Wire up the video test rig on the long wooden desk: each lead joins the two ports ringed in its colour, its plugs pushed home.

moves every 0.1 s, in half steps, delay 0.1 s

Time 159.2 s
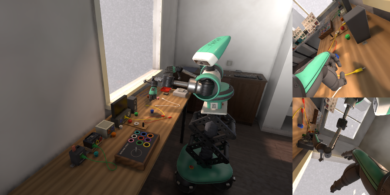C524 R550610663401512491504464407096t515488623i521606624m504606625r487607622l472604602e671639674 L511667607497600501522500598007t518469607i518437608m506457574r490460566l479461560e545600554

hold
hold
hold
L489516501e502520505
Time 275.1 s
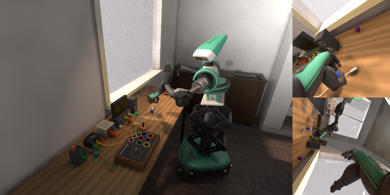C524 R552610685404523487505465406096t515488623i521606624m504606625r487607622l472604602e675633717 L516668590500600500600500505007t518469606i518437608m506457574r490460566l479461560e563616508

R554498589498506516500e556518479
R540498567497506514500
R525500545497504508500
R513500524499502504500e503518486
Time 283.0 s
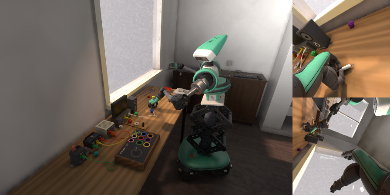C524 R562610700401513490504464407096t515488623i521606624m504606625r487607622l472604602e683638712 L515684600499600507599500513000t518462605i519447607m507457571r491460563l479460556e561626517

L521444495500492494500m500500497r500500497l500499498
L537432485500482487500m500500497l500500498
L543420475500472483500t501491496m500500497r499499497l500500498
L531410460498464482500
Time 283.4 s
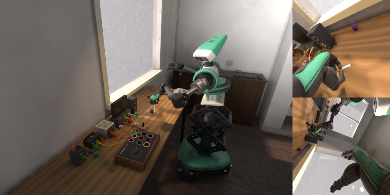C524 R562610700401513490504464407096t515488623i521606624m504606625r487607622l472604602e683638712 L520672599503600507598495521000t517462606i519447607m507456567r491460559l479459554e560623516

L515404446498460487500m500499498l500499498e496462486
L505402438501460492500
L500406439501462496500i502509495m500499498r500499499l500499499e503456478
L499428453501470498500e502458482
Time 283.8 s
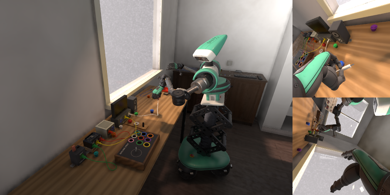C524 R562610701401513490504464407096t515488623i521606624m504606625r487607622l472604602e683638712 L524652588510599510587487547000t517462606i519447607m507456564r490459557l478459552e559615513

L499452468501478498500e503464486
L500478483t501492496i501507496r500498499e503482492
L499494496t501495498i501505498e499494497
Lt501496498i501504498
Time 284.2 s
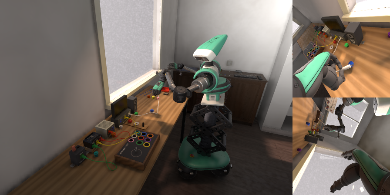C524 R562610700401513490504464407096t515488623i521606624m504606625r487607622l472604602e683638712 L525641581509599513578485560000t517462606i519447608m507455563r490457556l478458551e560608509

Lm500500501r500500501
L500498500l500501501
Lm500500502
R498500495 L499502497500498500500
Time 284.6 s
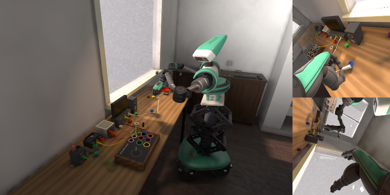C524 R562610700401513490504464407096t515488623i521606624m504606625r487607622l472604602e683638712 L524641581509599513578485560000t517462606i519447608m507455563r490457557l478459552e560608509

R487500483501498496500 L494508494501492503500
R473500461503498492500 L486518487505484504500
R457502436503496491500e467476520 L474530476506472506500
R444504417504496489500e450474523 L466540469506462508500
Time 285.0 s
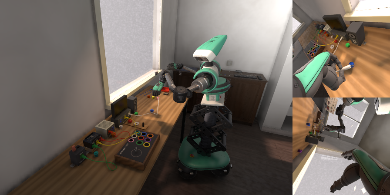C524 R557610694402517489504465406096t515488623i521606624m504606625r487607622l472604602e678635715 L522643579505599516573485567000t517462606i519447608m507455565r490457557l478459552e561609508

R436504405504494489500e432482519 L463546468503456510500
R431504400501494492500e418494510 L463548468500456511500
R430504397499494496500 L466546471494456511500
R430506397 L469546474491462507500
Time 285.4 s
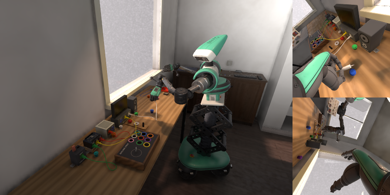C524 R545611676404523486506466406096t515488623i521606624m504606625r487607622l472604602e666633718 L515652573495598518553488584000t517462606i519447608m507455565r490457557l478459552e562611508

R430506397499496502500 L470550477490472505500r500501501
R433504396498494506500e407512470 L473554480490480505500
R431504395497496508500e409512462 L476552483490488503500
R432506398497498509500e415514453 L482544485493492502500
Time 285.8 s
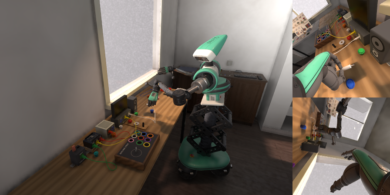C524 R528612651404522482510466407096t515488623i521606624m504606625r487607622l472604602e641636711 L507665567487599507531497595000t517462606i519447608m507455565r490458558l478459552e560617513

R437506402496498511500e421516447 L487530489496496501500
R446506413497498509500 L494518494496498499500
R460504437497500508500
R476500464 L500500500499500502500
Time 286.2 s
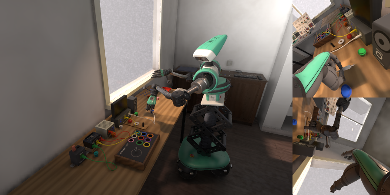C524 R516613633403516480513464408096t515488623i521606624m504606625r487607622l472604602e629638703 L504671565487599504528500596000t517462606i519447608m507455565r490458558l478459552e559618514

R493500485
R499500496499500502500
hold
hold
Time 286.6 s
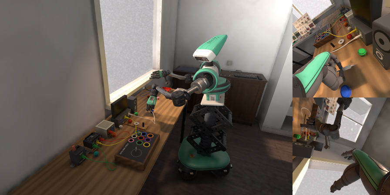C524 R513613628403513481514464408096t515488623i521606624m504606625r487607622l472604602e626639699 L504671565486599503528501596000t517462606i519447608m507455565r490458558l478459552e560618514

L485502505499498496500
L468504512498498493500
L448506520495496490500
L438506525493496489500
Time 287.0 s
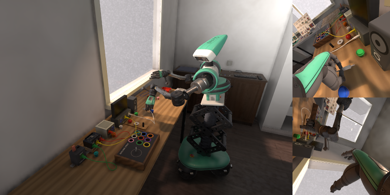C524 R513614628403513481514464408096t515488623i521606624m504606625r487607622l472604602e626640699 L501671566489599503527500596000t517462606i519447608m507455565r490458558l478459552e558619517

L440506526495496490500
L448504520496498492500m500501501l501500501
L464500513497498497500r500500501
L480500508m500500502r500500502l501500502
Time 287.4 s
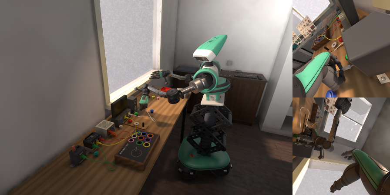C524 R513614628403513481514464408096t515488623i521606624m504606625r487607622l472604602e626639699 L488673571498600499525502597000t517462606i519447608m507456565r490458558l478459553e551621533

L492498504
hold
Lm500500499r500500499l500500499
hold
hold
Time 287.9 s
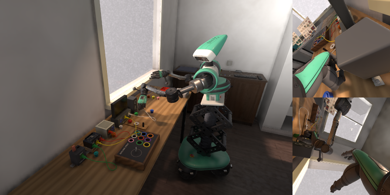C524 R513614628403513481514464408096t515488623i521606624m504606625r487607622l472604602e626640699 L486673571498600498524502597000t517462606i519447608m507456566r490458559l478459553e551621534

L500500500
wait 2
L497498501
L495498502
L492500504
L489500507m500500499r499500499l500500499
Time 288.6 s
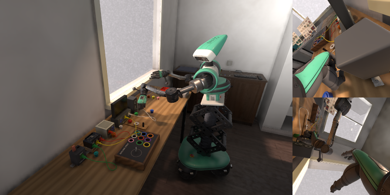C524 R513614628403513481514464408096t515488623i521606624m504606625r487607622l472604602e626640699 L486673572498600498524502597000t517462606i519447608m507456566r490458559l478459553e551621535

L487498508t502495497i501505497r499499499
L487498508t502494497i501506497r500499499
L487498508t503494497i501507496
Lt504493497i501508496
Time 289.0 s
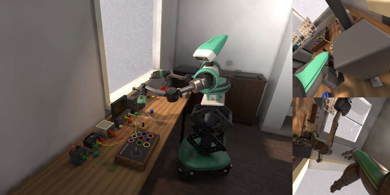C524 R513613628403513480514464408096t515488623i521606624m504606625r487607622l472604602e626640699 L485673572498600498524503597000t514462606i519446608m507456565r490457558l478459552e551621537

Li502509495
L490500509t505492496
Li502510494m500500499l500499500
Lt504491495i500511493r500500499l500499499
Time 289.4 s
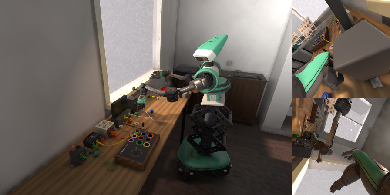C524 R514613628403513481514464408096t515488623i521606624m504606625r487607622l472604602e626640699 L485673572498600498523503597000t514461606i521445609m507456565r490457557l478459552e551621537

hold
hold
hold
hold
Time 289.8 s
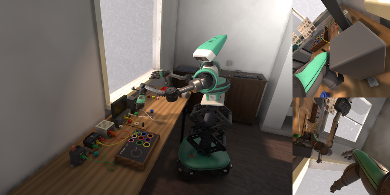C524 R513614629403513481514464408096t515488623i521606624m504606625r487607622l472604602e626640699 L484673573498600498524502597000t514461606i519446609m507456564r490457557l478458551e550621538

Lm500499499r499499499
Lt505487492i503514491m500499500r499500500
L494498504t505486492m500500501l501500501
L491498507t505486491i503515490m500501502r500501502l501501502
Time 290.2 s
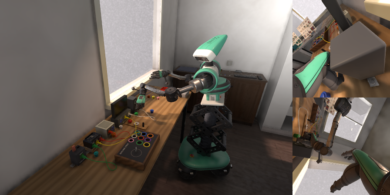C524 R513614628403513481514464408096t515488623i521606624m504606625r487607622l472604602e626640699 L484673573498600498524502597000t514461606i519446609m507455563r489457556l478458551e550621538

L488498511t505485491
L485498512i504516489
L482498515t506484490e493490519
L480498516i504517488
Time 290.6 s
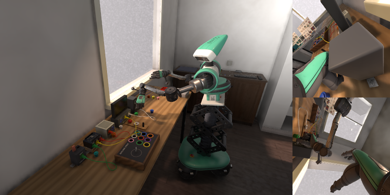C524 R513613628403513480514464408096t515488623i521606624m504606625r487607622l472604602e626639699 L483673573498600498523503597000t513460606i519446609m507456565r490458558l478459553e550620540

R497502503 L479498518
L476498519t508483489i505519487
hold
Lt508482487i505520485r500500499l500500499
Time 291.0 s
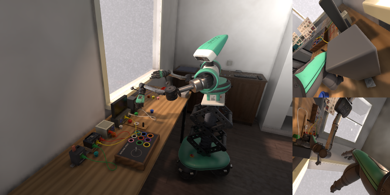C524 R514613628403513481514464408096t515488623i521606624m504606625r487607622l472604602e626639699 L482673574498600498523503597000t512460606i519445609m507456565r490458558l478459553e549620542

hold
Lt509480486i505521484
L485500514
L490500511t509479485i505522483m500499499
L494500506t509480486
L499500502t508487491i503514489m499500502r500500502l501500502
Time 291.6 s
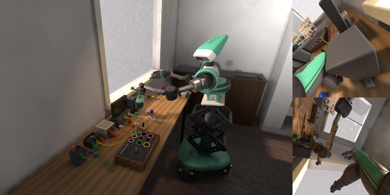C524 R514613628403513481514464408096t515488623i521606624m504606625r487607622l472604602e626640699 L481673574498600498523503597000t511460606i518445609m507456565r490458557l478459552e549620542

L504500499t506500497i501501496m500503505r500501504l501501505
L504500499t504507501i499493499m500501505r500502507
L504494499t504508501i499493500m500500506r500501506l500501502
L505482498t504508502i499493501m499499506l500500502
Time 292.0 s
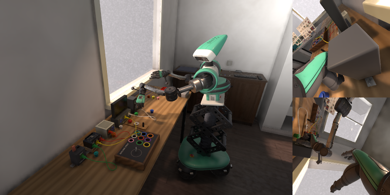C524 R513614629403513481514464408096t515488623i521606624m504606625r487607622l472604602e626640699 L482673574497600498524502597000t515462605i519443607m507457569r490459562l479460556e549620539

L513466492t501504500m500500502r500500502
L529446485t500503500i500497500m500500502e502476463
L545430480500502500500l500500501e503448444
L556424473501508503500e511430427
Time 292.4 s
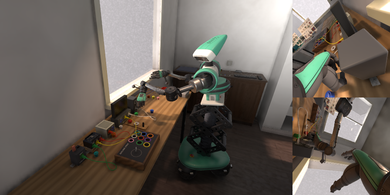C524 R513614629403513481514464408096t515488623i521606624m504606625r487607622l472604602e626640699 L487664572497600498524502597009t518470606i518436608m506457574r490460566l478460558e550614531

L559428470504518506500l501500501e522434419
L552442474509532510500e537454411
L543456479512544513500
L538460482514548515500
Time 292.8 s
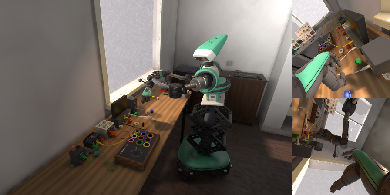C524 R513614628403513481514464408096t515488623i521606624m504606625r487607622l472604602e626639699 L497651567491600503537501593010t518471607i518435608m506457574r490460566l479460559e555605517

L536462483513546517500
L529468485510538514500
L520478490507528509500
L510490497
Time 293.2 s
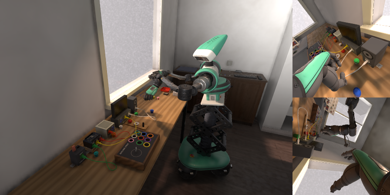C524 R513614628403513480514464408096t515488623i521606624m504606625r487607622l472604602e626639699 L504643564482597515566500575010t518471607i518435608m506457574r490460566l479460559e568601500

L503498499502504501500
hold
hold
hold
